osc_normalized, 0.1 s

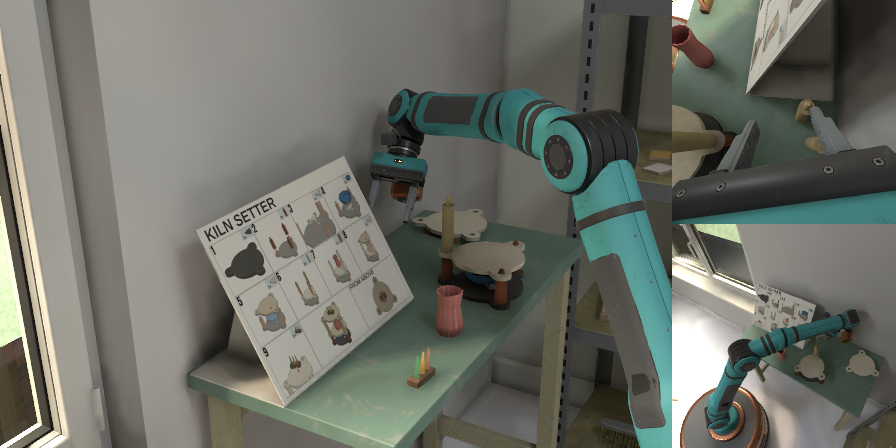R 837 155 139, -42 44 -80, 62 78 10, 63. Camera -683 848 789, 87 -33 -37, -37 -93 -3

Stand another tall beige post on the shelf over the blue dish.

[0.010, 0.015, -0.022, 0.017, 0.023, -0.001, -0.15]
